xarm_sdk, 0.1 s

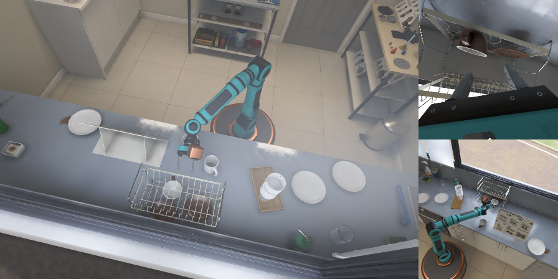R 795 -263 154, 90 14 -42, -33 85 -42, 70. Base. Camera 1276 -74 1329, -51 -9 -86, -27 96 6
arm.set_servo_cartesian([794.6, -263.3, 154.1, -134.9, 53.8, -119.9])
arm.set_gripper_position(538)
base.move(0.0, 0.0, 0.0)

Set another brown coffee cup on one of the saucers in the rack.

arm.set_servo_cartesian([789.4, -293.2, 143.9, -154.5, 65.6, -144.5])
base.move(0.1, 0.2, 0.0)
